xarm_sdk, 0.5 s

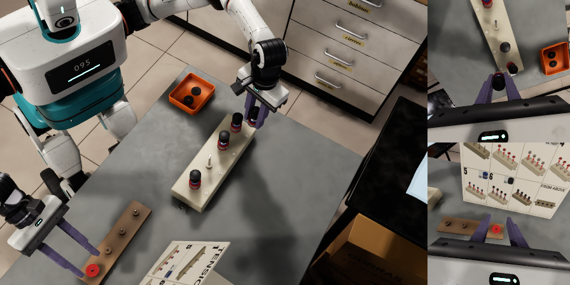R 592 -271 102, 70 26 -67, 35 -94 0, 46. L 550 280 144, 0 0 -100, -100 -9 0, 29. Base. Camera 957 -275 1135, -36 36 -86, 63 77 6
right.set_servo_cartesian([591.6, -271.2, 101.8, -179.9, -47.9, 20.4])
right.set_gripper_position(303)
left.set_servo_cartesian([550.0, 279.8, 144.2, -179.9, -0.1, -84.8])
left.set_gripper_position(194)
base.move(0.0, 0.0, 0.0)

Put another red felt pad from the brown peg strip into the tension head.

right.set_servo_cartesian([592.0, -270.4, 61.7, -180.0, -47.9, 20.5])
left.set_servo_cartesian([550.0, 279.8, 144.3, -179.9, -0.1, -84.8])
left.set_gripper_position(0)
base.move(-0.1, 0.0, 0.0)
